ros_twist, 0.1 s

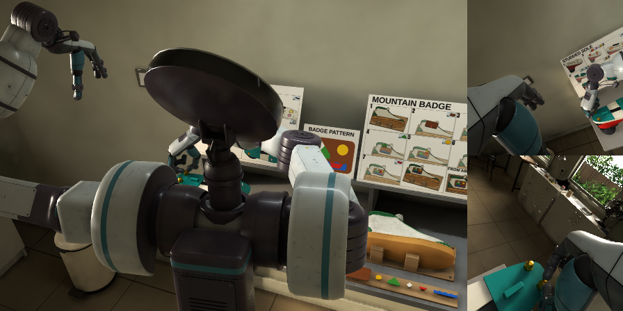R 664 375 217, 0 0 -100, -31 95 0, 0, tips 22 44 134, 29 70 136, 9 54 88. L 454 521 681, 0 0 -100, -100 0 0, 119, tips 21 14 152, 30 -130 154, 6 -130 154. Base. Camera -634 -244 1216, 79 26 -56, 24 -96 -10

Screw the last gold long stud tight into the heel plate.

right_twist: {linear: {x: 0.000, y: 0.000, z: 0.000}, angular: {x: 0.00, y: 0.00, z: 0.00}}
right_gripper: {position: 0.000}
right_thumb: {thumb_x: 0.000, thumb_y: 0.000, thumb_z: 0.000}
right_index: {index_x: 0.000, index_y: 0.000, index_z: 0.000}
right_middle: {middle_x: 0.000, middle_y: 0.000, middle_z: 0.000}
left_twist: {linear: {x: 0.000, y: 0.000, z: 0.000}, angular: {x: 0.00, y: 0.00, z: 0.00}}
left_gripper: {position: 0.119}
left_thumb: {thumb_x: 0.000, thumb_y: 0.000, thumb_z: 0.000}
left_index: {index_x: 0.000, index_y: 0.000, index_z: 0.000}
left_middle: {middle_x: 0.000, middle_y: 0.000, middle_z: 0.000}
cmd_vel: {linear: {x: 0.000, y: 0.000}, angular: {z: 0.00}}
